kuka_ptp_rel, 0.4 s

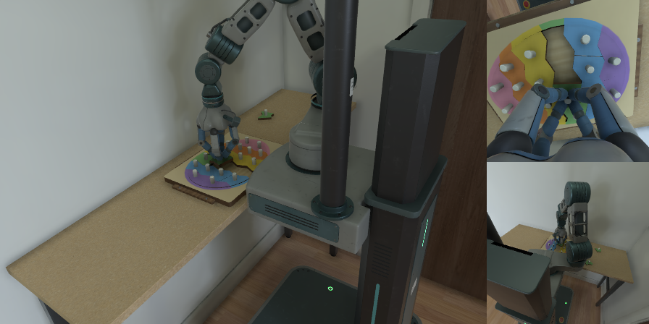R joints 76 -111 18 123 0 39 4, 365 25 854, 0 0 -100, 86 51 0, 8, tips 0 -13 157, 13 0 157, 0 14 157, -14 0 156. Torso joints 565. Base. Camera -339 800 1454, 53 -67 -52, -81 -58 -8

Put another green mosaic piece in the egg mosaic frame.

PTP_REL {A1 -0.10, A2 0.18, A3 0.57, A4 -0.07, A5 -0.03, A6 -0.45, A7 0.45}
GRIP(0.0)
